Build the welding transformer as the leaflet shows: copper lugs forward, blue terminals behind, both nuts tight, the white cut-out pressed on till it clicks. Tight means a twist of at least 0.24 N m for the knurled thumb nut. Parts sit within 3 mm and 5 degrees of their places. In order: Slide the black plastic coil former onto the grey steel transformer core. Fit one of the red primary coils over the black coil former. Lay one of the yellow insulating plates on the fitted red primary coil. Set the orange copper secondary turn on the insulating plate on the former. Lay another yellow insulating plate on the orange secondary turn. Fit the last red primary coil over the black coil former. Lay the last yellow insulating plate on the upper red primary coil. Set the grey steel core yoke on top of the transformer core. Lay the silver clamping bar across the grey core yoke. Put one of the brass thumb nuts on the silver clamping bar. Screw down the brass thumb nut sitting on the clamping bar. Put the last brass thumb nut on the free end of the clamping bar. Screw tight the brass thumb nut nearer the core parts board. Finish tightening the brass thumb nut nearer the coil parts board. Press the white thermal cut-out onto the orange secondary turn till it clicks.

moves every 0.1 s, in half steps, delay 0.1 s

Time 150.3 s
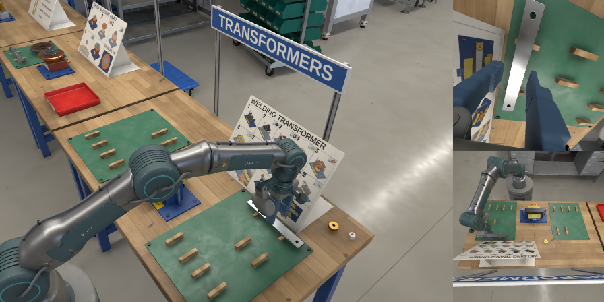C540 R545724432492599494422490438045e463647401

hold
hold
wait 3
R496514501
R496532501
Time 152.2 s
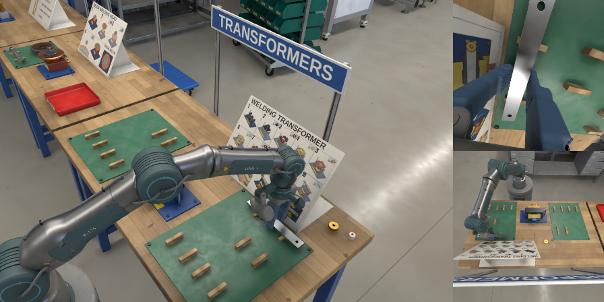C540 R546732433492599494422490438029e464649402

R496470499
R498464500
R498470500
R498478500
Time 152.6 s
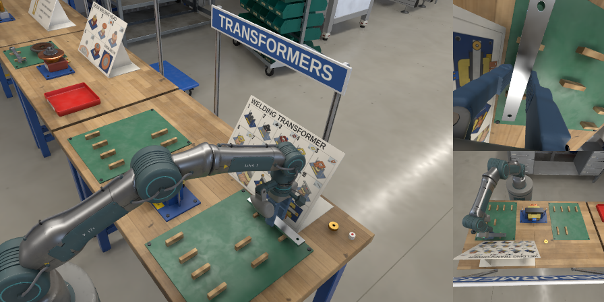C540 R546728433492599493422489438029e464648402

hold
hold
hold
R485476507500514498500
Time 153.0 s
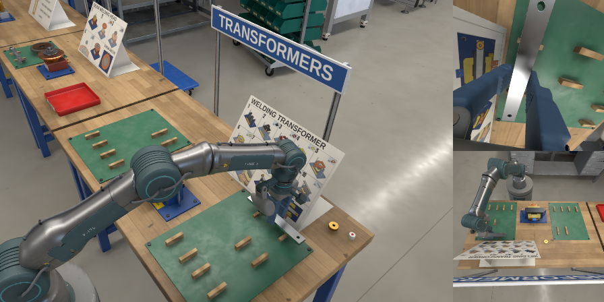C540 R546726433492599493422489438029e464648402

R470456513500530498500
R453442522500544498500
R442446526500550500500
R438452529500556500500
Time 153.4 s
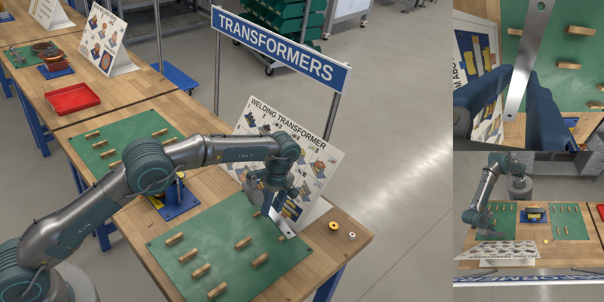C540 R539719436491599495410490458029e460642402

R438458529500556500500
R440464529502556500500
R442468528502556500500
R444468526500558500500
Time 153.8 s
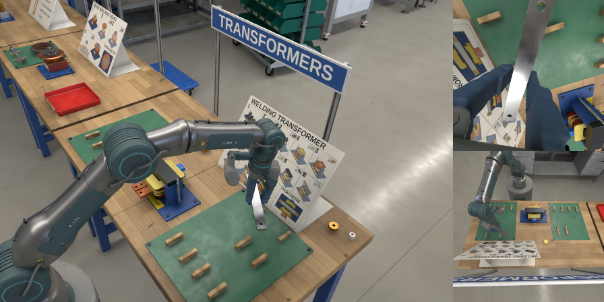C540 R527712442490600499401490497029e451632401

R444470526500556500500
R446472526500556500500
R448474525500556500500
R448476525500558500500
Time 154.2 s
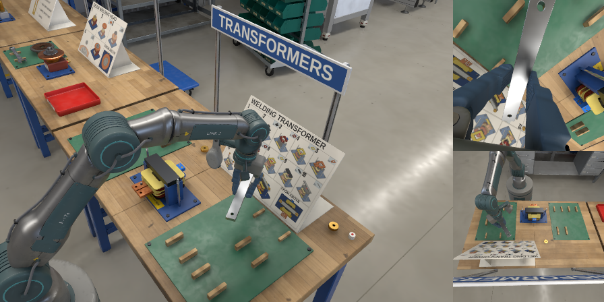C540 R516707447491599503407490537029e442624401

R449478523500558500500
R447478523500556500500
R449478523500556500500
R449478523502556500500
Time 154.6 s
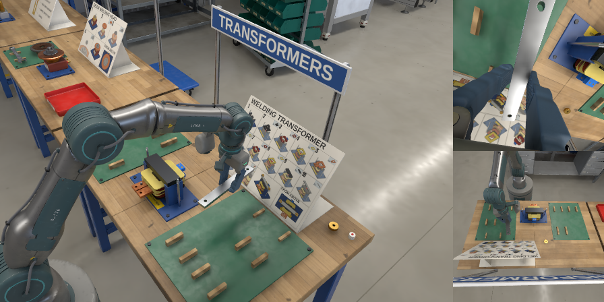C540 R506704452492599507430490570029e434618399

R449478523502556498500
R449478523500556498500
R448480525498556500500
R447482523500558500500
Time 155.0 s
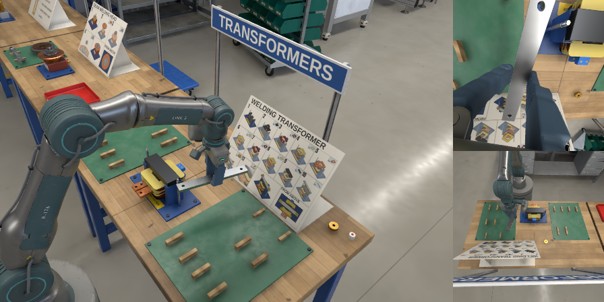C540 R496701457497600509463490593029e425613398

R447482523500558500500
R445482524500556500500
R445482524500556500500
R443484524500556500500
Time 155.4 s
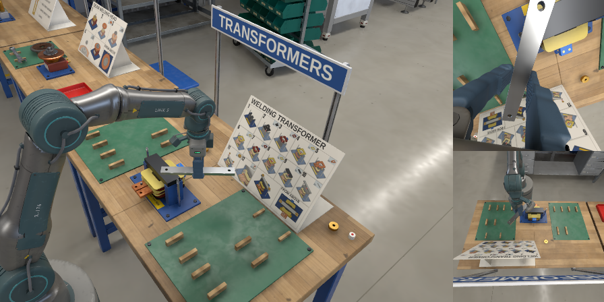C540 R485698463500600510503490599029e417609397

R441484524500556500500
R440486527500556500500
R438490527500556500500
R436492529502554502500
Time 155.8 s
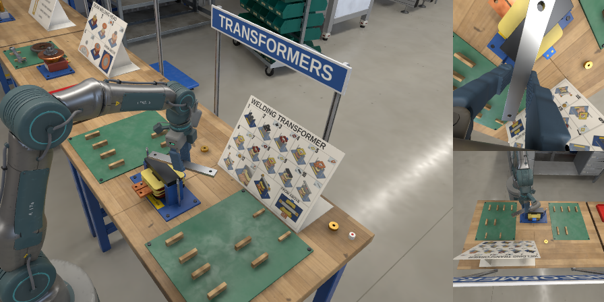C540 R474697468505600509542490590029e409607396

R434498528502552502500
R439506525500548500500
R447514521500540500500
R466514514500528500500
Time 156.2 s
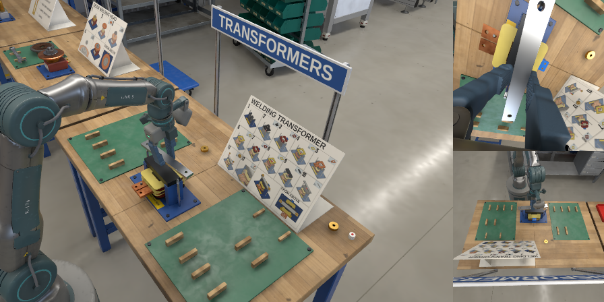C540 R461698474508599507571489569029e403605396

R483510505500516502500
R494502499
hold
hold
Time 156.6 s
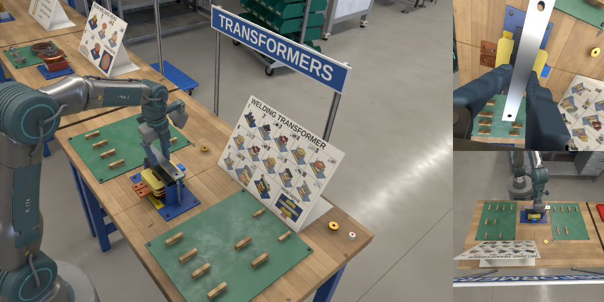C540 R457701476508599506578490562029e402605397

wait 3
R501494496
R503494495
hold
R499494496
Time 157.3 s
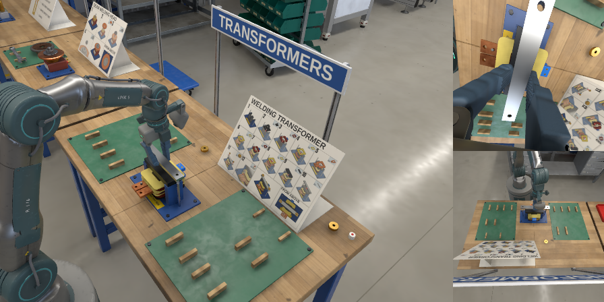C540 R458701476508599506578490562029e403605397

hold
hold
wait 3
R501498496
R501502496
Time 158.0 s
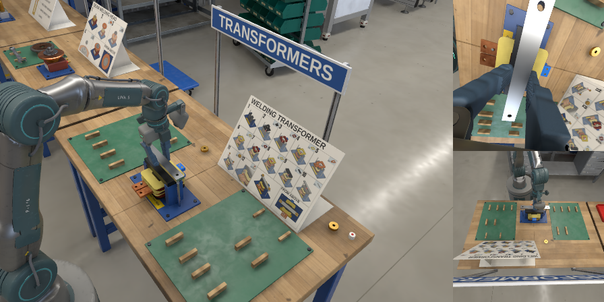C540 R458701476508599506578490562029e403605397

R501502496
R500500498
R500502498
R497504496
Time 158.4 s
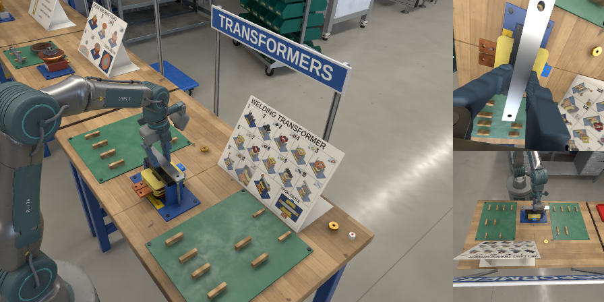C540 R458702476508599506578490562029e403606398

R499504496
R500502498
hold
hold
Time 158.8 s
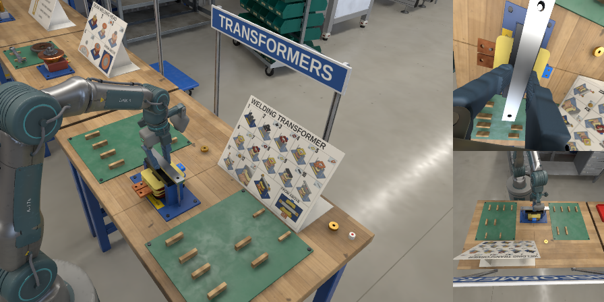C540 R458704476508599506578490562029e403606398

hold
R497504496
R497516496
R499516496
R500508498
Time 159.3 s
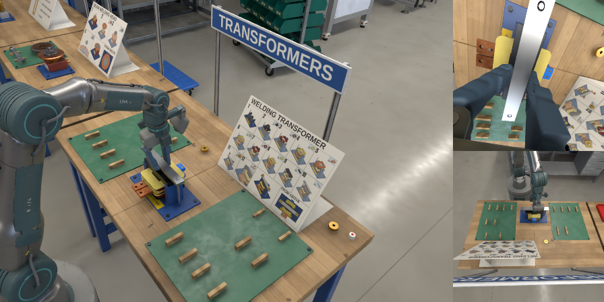C540 R458706475508599506578490562029e404606399

R500500498
R500500498502500500510
hold
hold
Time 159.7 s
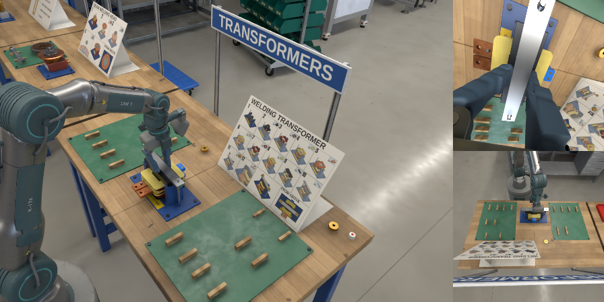C540 R458708476508599507578489562029e404606399

hold
hold
hold
R502492500
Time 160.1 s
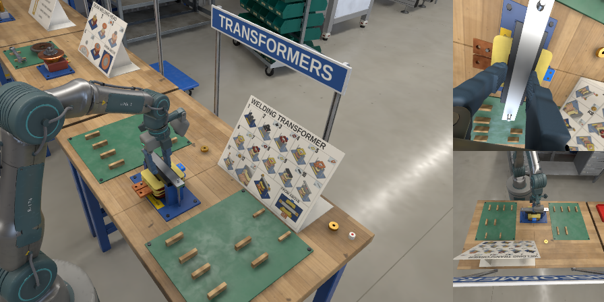C540 R458708476508599507578489562039e404606399

R505484503
R505466507500496498500
R507454515499488496508
R518452544500474488500
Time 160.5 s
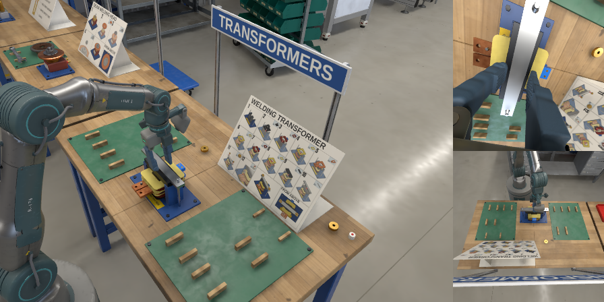C540 R459704477509599507577489563039e404606399

R531466570500460480500
R539496597499446474500
R543522608496438468500
R544542612494434465500
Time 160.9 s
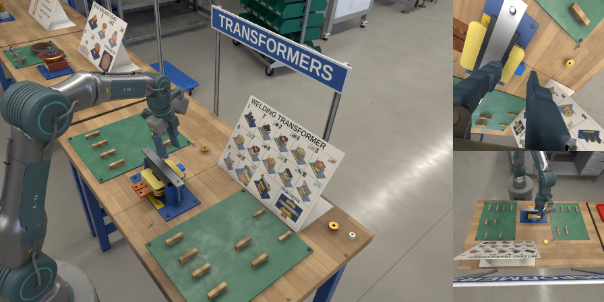C540 R466700492520597511552480583047e406609405

R544550610491432461500
R545556604487432460500
R544562602485434460500
R544566598483438462500
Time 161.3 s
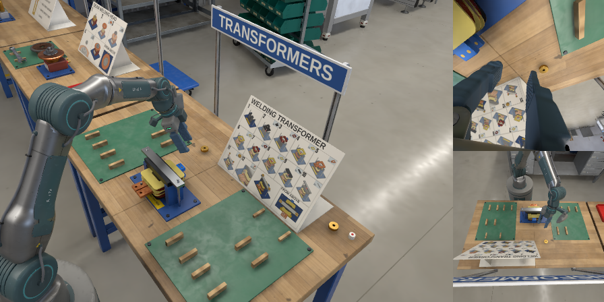C540 R475711515539591516502481598047e410619422

R540566588484446464500
R537558571487460472500
R531546551490472479500
R522530531496482487500
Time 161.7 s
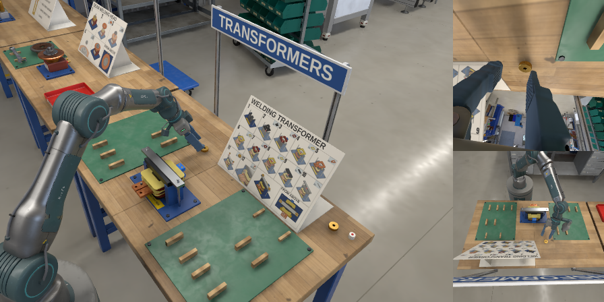C540 R484725533552583521465498594047e414635439

R511518514499490492500
R505506503
hold
hold
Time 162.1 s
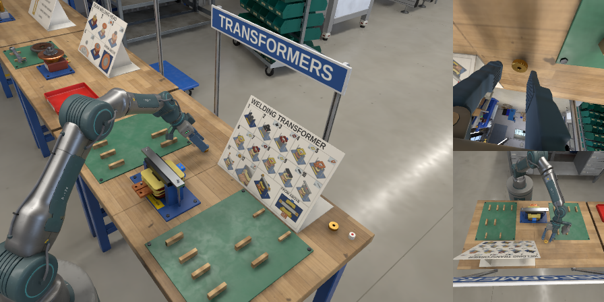C540 R486727536554581523461500592047e415637441

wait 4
R511510502
R519524507500498498500
R525532506
R520522500
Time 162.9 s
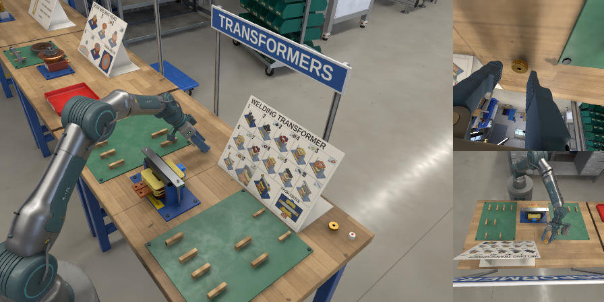C540 R488730536554581523461500592047e417639442

R513510494
R507502493
hold
R499496496
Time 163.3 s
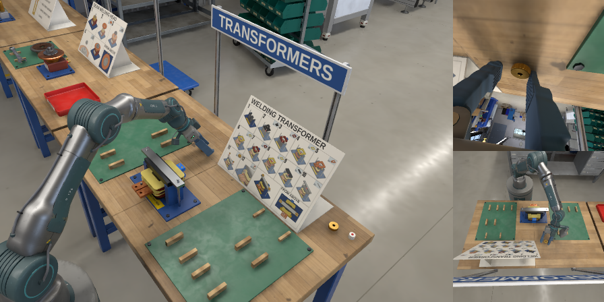C540 R491734536554581523460500592047e418642443

R499496496500500500460
R499496496500500500460
R500496498500500500460
R500496498500500500460
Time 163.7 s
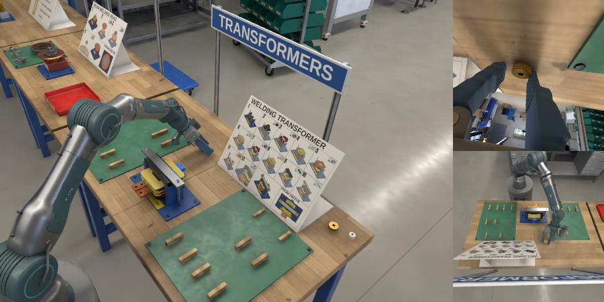C540 R491734536554581523460500592032e419641443

R500496498500500500490
R499496496500500500490
R499494496500500500490
R500480498
R500466498
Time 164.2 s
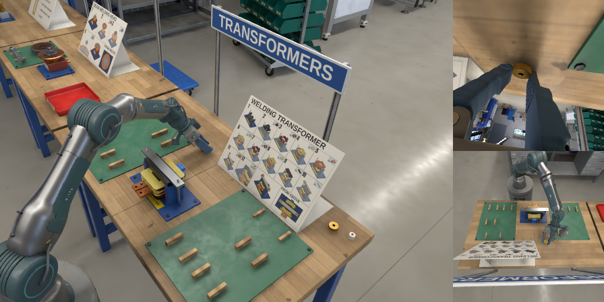C540 R491733536554581523460501592030e419641443

R498464498
R497472496
R500484498
hold
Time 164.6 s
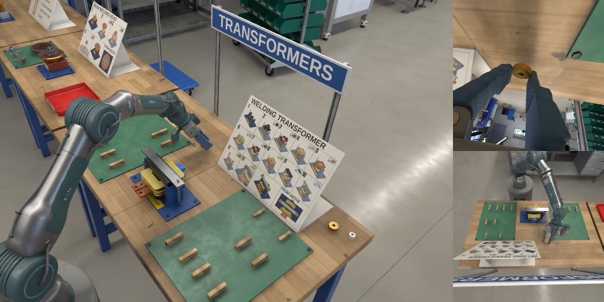C540 R491728536554581523460501592030e418639442

hold
hold
R486476488
R472456477502496500500
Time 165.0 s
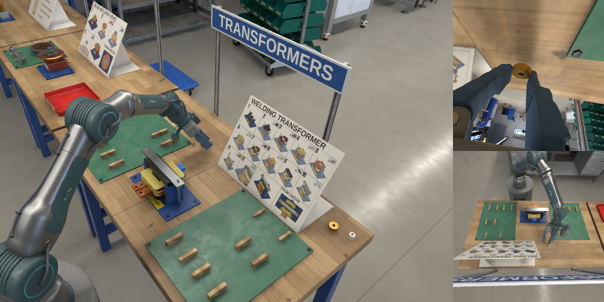C540 R491727536554581523460501592030e418639442

R451438462502492500500
R438438450500492500500
R427438444498490500500
R421440441498488500500
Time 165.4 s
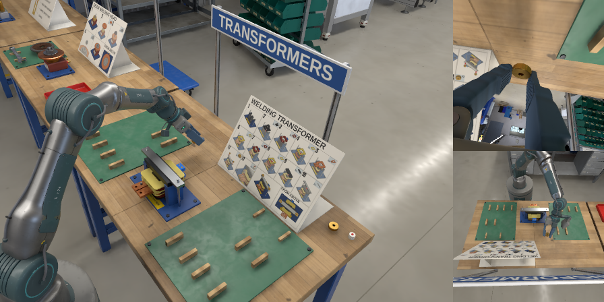C540 R481716528553580527456500590030e412628433

R418444437498486502500
R416448436500486502500
R416452436500488502500
R414454436498488500500
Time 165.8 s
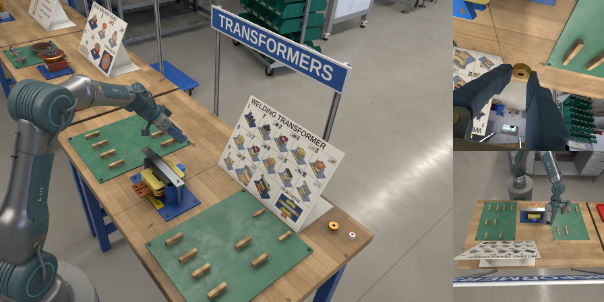C540 R464705516550580532447500585030e402614418

R414458436498488500500
R416464436498488502500
R427478442498492502500
R441490453498494502500
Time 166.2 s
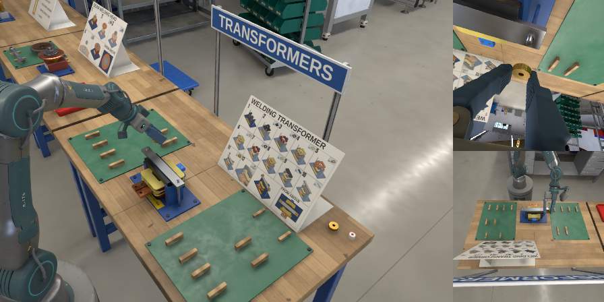C540 R447698504548580536440500580030e393605401

R462502470
R479504483500498500500
hold
hold
